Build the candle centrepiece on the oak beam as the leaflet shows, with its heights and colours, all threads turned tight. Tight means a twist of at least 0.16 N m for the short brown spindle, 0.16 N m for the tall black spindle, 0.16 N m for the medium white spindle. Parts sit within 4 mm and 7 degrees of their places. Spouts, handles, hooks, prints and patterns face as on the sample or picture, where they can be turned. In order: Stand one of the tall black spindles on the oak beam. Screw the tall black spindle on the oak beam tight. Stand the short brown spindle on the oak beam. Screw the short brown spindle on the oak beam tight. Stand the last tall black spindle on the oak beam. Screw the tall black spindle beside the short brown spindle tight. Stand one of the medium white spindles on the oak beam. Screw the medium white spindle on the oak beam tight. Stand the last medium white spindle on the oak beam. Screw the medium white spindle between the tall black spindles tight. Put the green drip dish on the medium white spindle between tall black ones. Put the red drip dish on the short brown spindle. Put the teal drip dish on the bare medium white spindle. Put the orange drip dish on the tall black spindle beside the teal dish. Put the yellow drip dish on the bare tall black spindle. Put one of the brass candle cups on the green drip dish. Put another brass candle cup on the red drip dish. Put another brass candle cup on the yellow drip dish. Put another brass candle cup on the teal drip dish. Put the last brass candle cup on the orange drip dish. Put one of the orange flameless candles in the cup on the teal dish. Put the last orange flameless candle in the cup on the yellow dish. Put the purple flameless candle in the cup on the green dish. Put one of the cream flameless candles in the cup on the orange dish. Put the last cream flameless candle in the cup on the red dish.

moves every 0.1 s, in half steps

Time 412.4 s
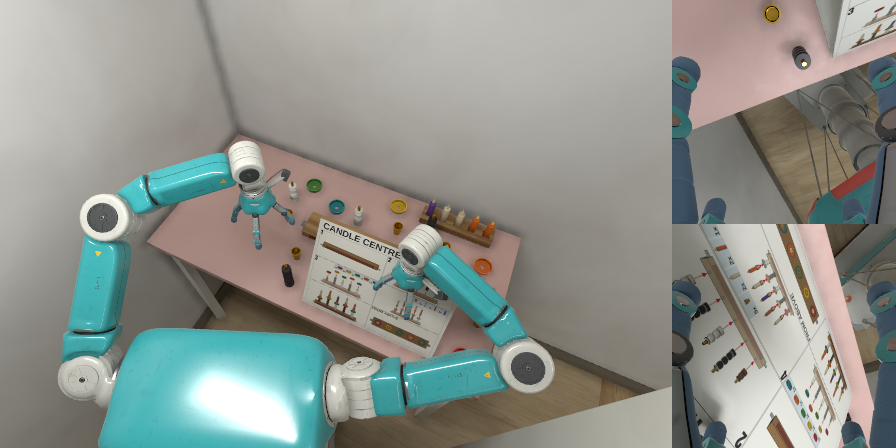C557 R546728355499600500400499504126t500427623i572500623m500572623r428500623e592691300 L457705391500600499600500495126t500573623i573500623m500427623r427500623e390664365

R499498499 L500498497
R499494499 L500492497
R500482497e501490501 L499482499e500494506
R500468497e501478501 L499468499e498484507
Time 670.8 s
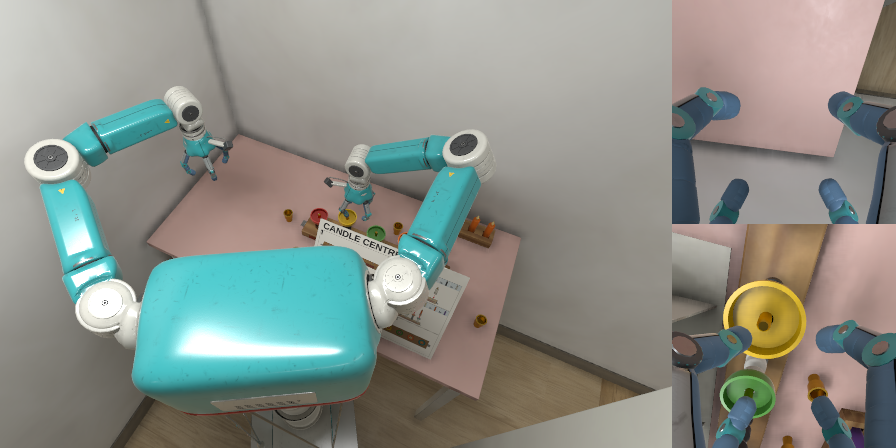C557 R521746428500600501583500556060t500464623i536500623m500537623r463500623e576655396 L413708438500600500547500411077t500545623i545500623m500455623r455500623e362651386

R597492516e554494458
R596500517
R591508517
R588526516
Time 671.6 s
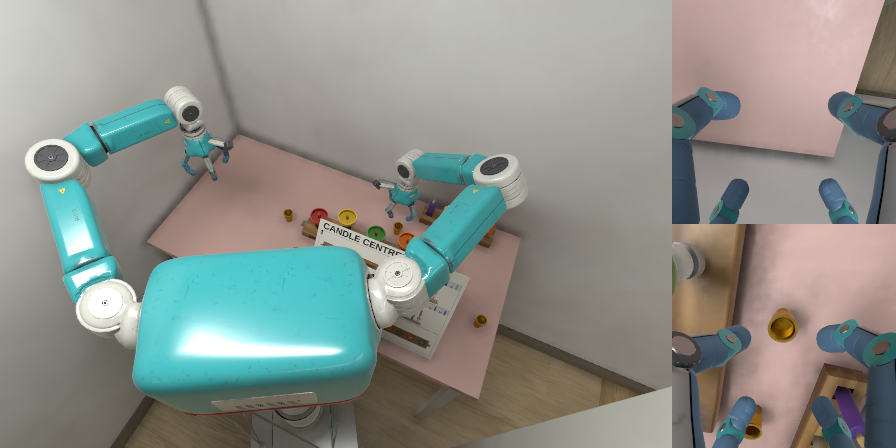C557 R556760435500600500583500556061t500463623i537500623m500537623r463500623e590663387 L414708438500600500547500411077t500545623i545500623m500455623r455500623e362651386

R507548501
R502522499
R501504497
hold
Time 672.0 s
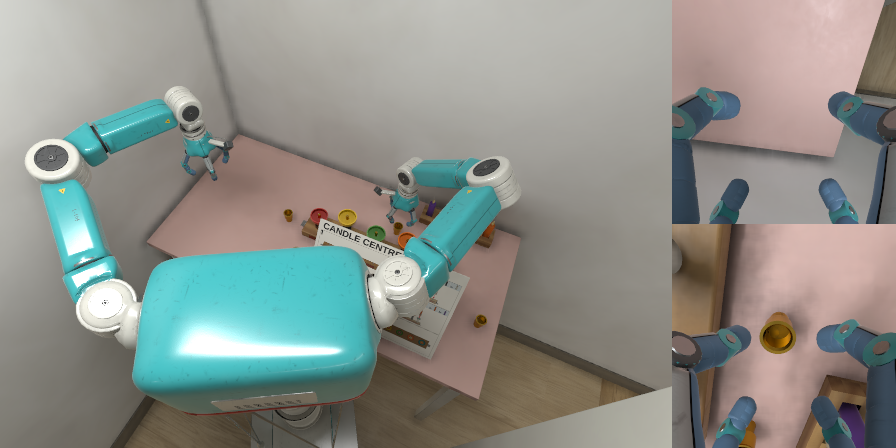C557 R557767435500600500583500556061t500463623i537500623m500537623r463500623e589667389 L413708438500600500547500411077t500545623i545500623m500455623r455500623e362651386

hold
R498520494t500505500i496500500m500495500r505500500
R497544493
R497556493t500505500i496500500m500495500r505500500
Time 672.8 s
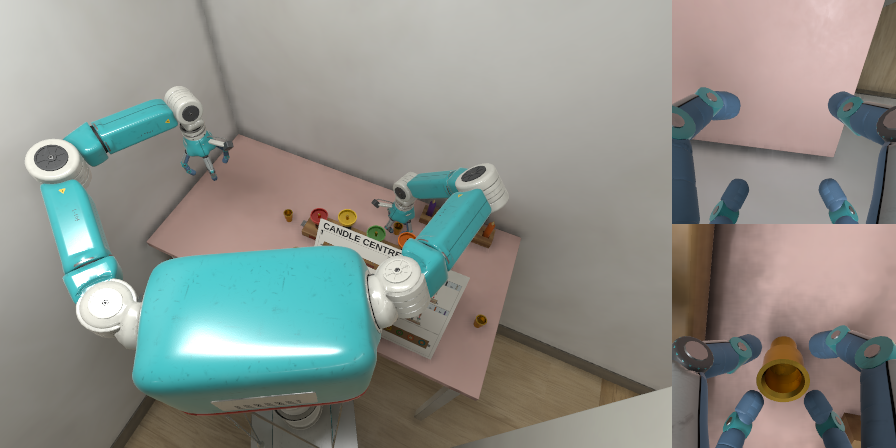C557 R556782434500600500583500556045t500471623i531500623m500529623r470500623e586676392 L413708438500600500547500411077t500545623i545500623m500455623r455500623e362651386

Rt500505500i496500500m500495500r505500500
Rt500505500i496500500m500495500r505500500
Rt500505500i496500500m500495500r505500500
Rt500505500i496500500m500495500r505500500
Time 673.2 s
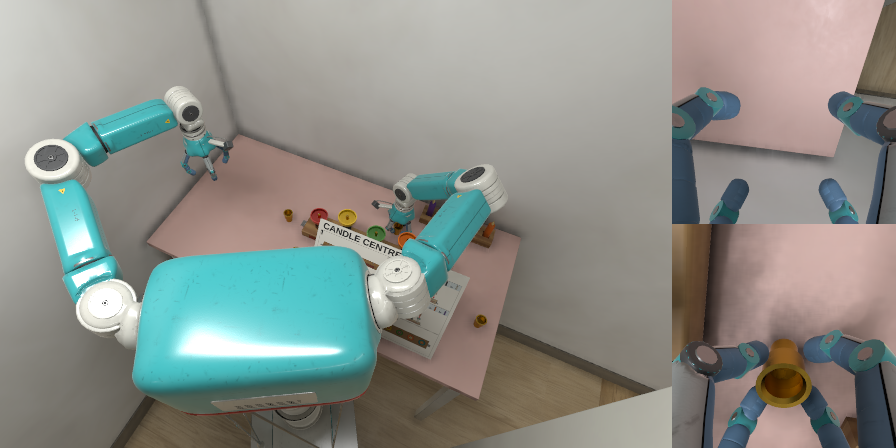C557 R556783434500600500583500556032t500478623i526500623m500523623r477500623e586677392 L413708438500600500547500411077t500545623i545500623m500455623r455500623e362651386

Rt500505500i496500500m500495500r505500500
Rt500505500i496500500m500495500r505500500
Rt500500499i496500500m500499500r505500500
R500498500t500499499i496500500r501500499
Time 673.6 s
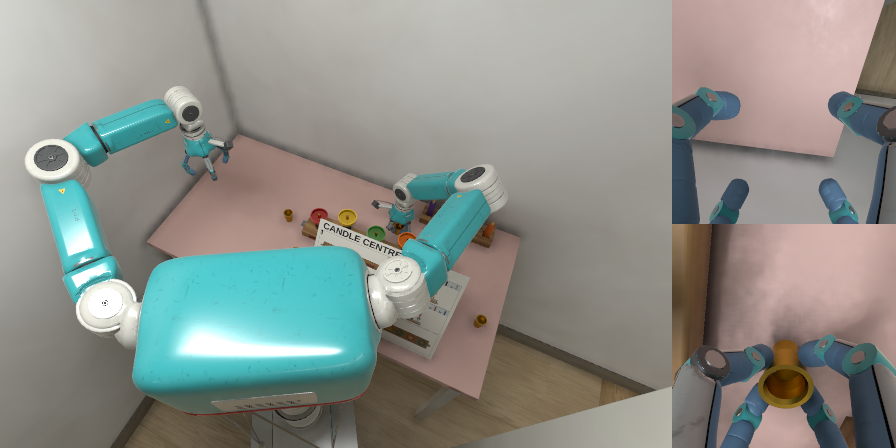C557 R556783434500600500583500556026t500481624i521500623m500521624r481500624e586677392 L413708438500600500547500411077t500545623i545500623m500455623r455500623e362651386

Ri496500500r500500499
R499498498t500509497i491500496m500488495r511500495
Rt500520490i476500486m500472484r527500485
Rt500522488i472500482m500469480r531500480
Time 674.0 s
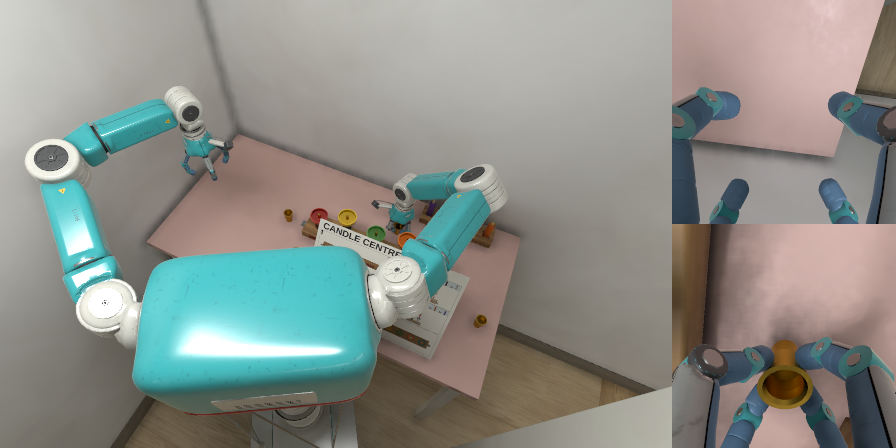C557 R556783434500600500583500557024t500482623i519500623m500519623r482500623e586677392 L413708438500600500547500411077t500545623i545500623m500455623r455500623e362651386

Rr530500481
hold
hold
R499468498
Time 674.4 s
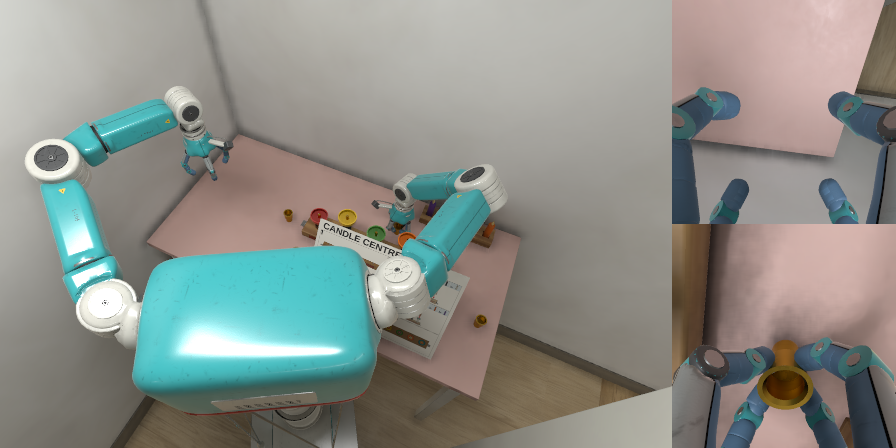C557 R556783434500600500583500556023t500483623i519500622m500518623r483500622e586677392 L413708438500600500547500411077t500545623i545500623m500455623r455500623e362651386

R499436498e511456489
R497408497
R494394491t500522487i472500482m500469480r530500480
R491386489t500524485i469500478m500466476r533500476
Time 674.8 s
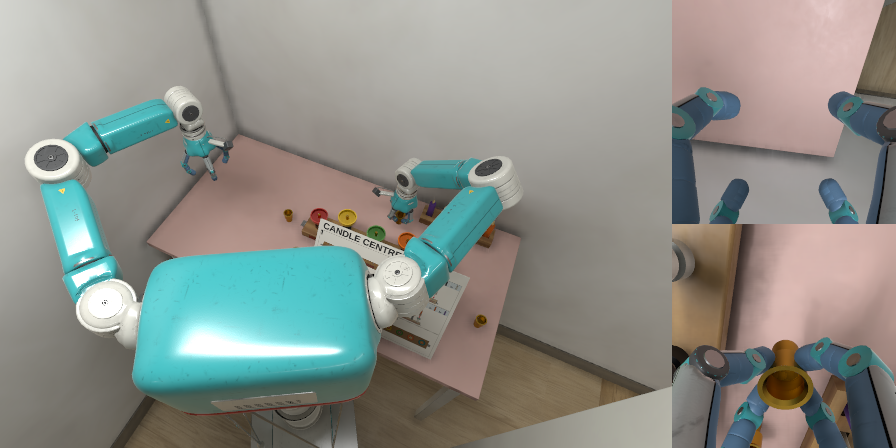C557 R555766433500600500583500556022t500483623i519500622m500518623r483500622e590666388 L413708438500600500547500411077t500545623i545500623m500455623r455500623e362651386

R487390484t500527482i466500475m500463472r536500472
R474396474t500528481i465500473m500462470r537500470e513444469
R460408460e505450476
R442440444
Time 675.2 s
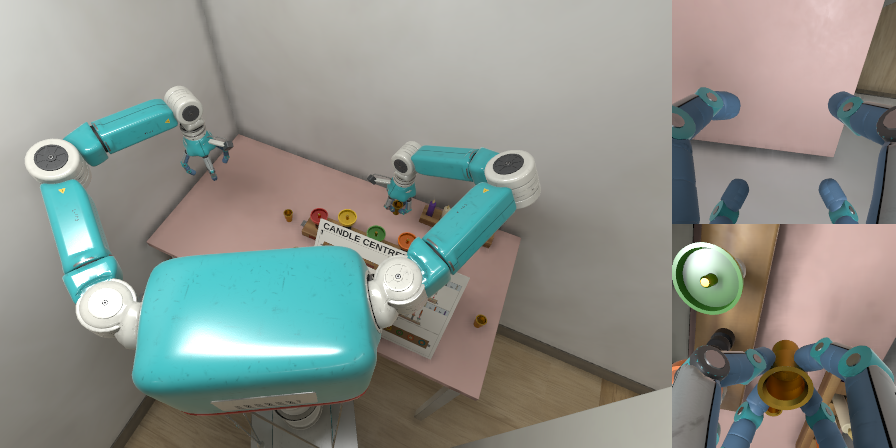C557 R548742427500600501583500556022t500483622i518500622m500518623r483500622e593654381 L413708438500600500547500411077t500545623i545500623m500455623r455500623e362651386

R432474433
R436492438
R447496450
R470498469
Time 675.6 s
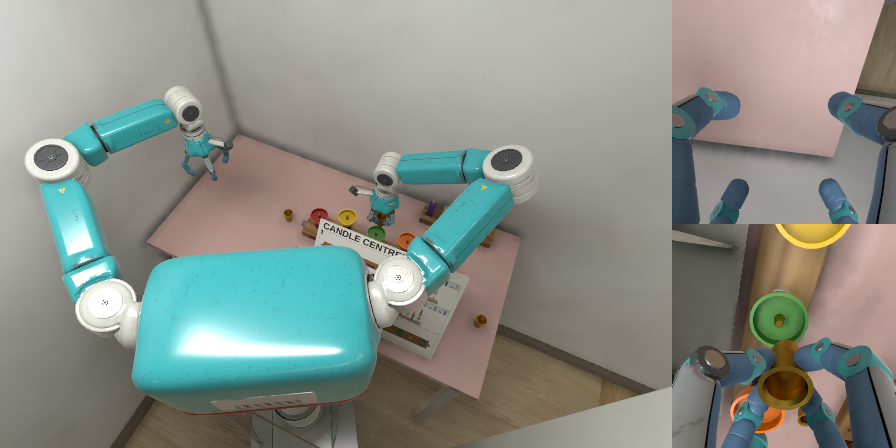C557 R535740415500600500583500556022t500483622i518500622m500518623r483500622e591651382 L413708438500600500547500411077t500545623i545500623m500455623r455500623e362651386

hold
hold
hold
R498514501
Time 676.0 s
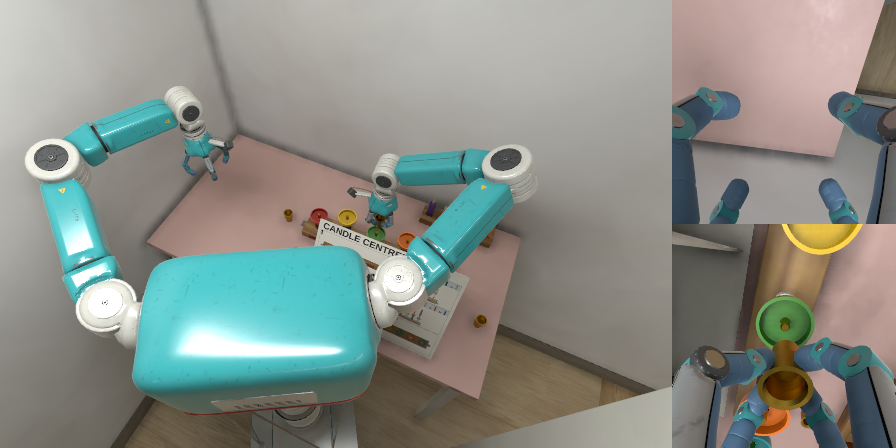C557 R535741414500600500583500556022t500483622i518500622m500518623r483500622e591651382 L414708438500600500547500411077t500545623i545500623m500455623r455500623e362651386

R496532502
R496538500
R497534499500498500500e489512515
R500526500
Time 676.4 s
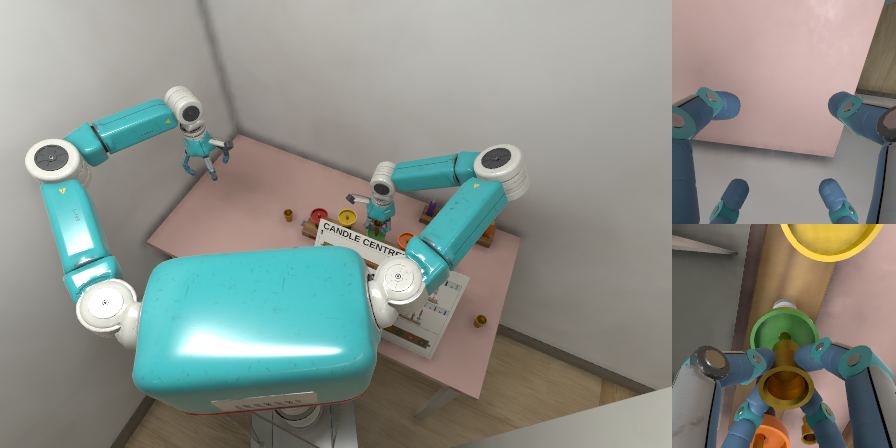C557 R534749415500600500582500557022t500483622i518500622m500518623r483500622e589655386 L414708438500600500547500411077t500545623i545500623m500455623r455500623e362651386

R500516500
R501514497
R501514497
R499508498
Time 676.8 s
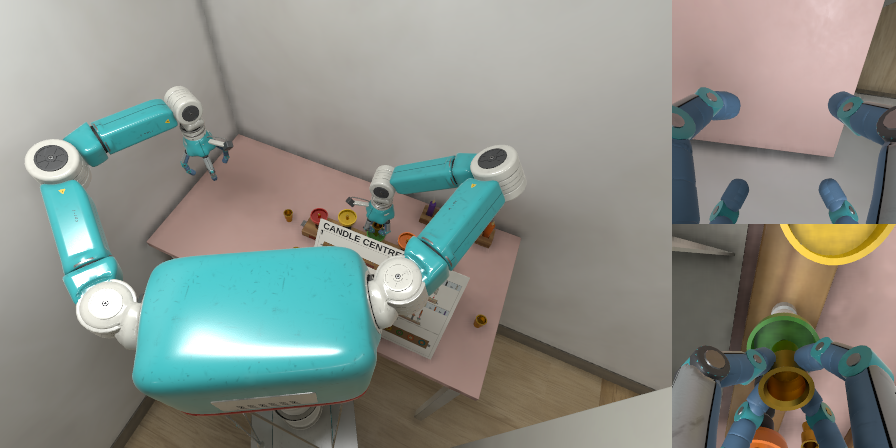C557 R534752415500600500582500557022t500483622i518500622m500518623r483500622e588657387 L413708438500600500547500411077t500545623i545500623m500455623r455500623e362651386

Rt500527481i465501474m501462470r537501471
hold
Ri465501474m501462470r537501471
R501506497i465501474m501462470r537501471
R502512499i465501474m501462469r537501471
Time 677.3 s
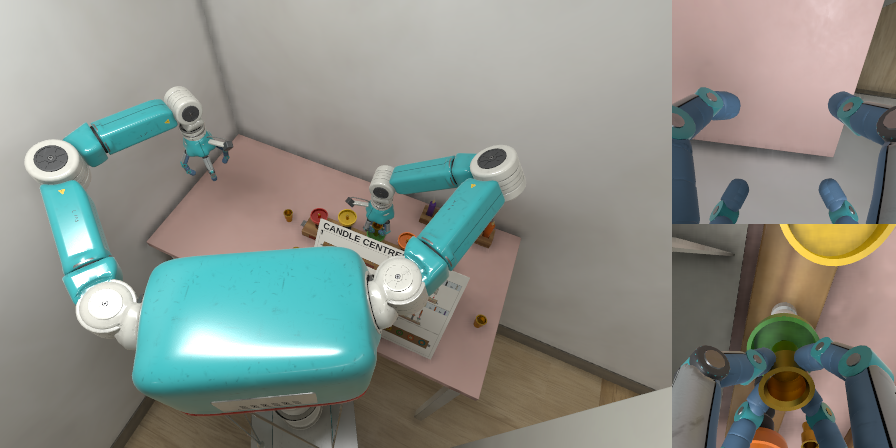C557 R534752415500600500582500557022t500484622i518500622m500518623r483500622e588657387 L413708437500600500547500411077t500545623i545500623m500455623r455500623e362651386

R502518499i465501475m501462470r537501471
R502520499i465501474m501462469r537501471
R502518499i465501474m501462469r537501471
R502518499i465501475m502462470r537501471
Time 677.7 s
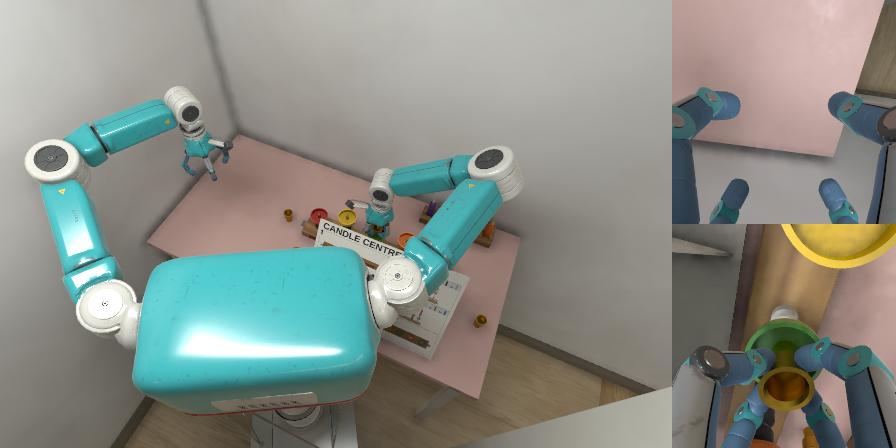C557 R534755415500600500582500557022t500483622i518500622m500518622r483500622e587658388 L413708437500600500547500411077t500545623i545500623m500455623r455500623e362651386

R502518499i465501475m502462470r537501471
Ri465502475m502462471r537501471
Ri465500473m500462470
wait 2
R503502501
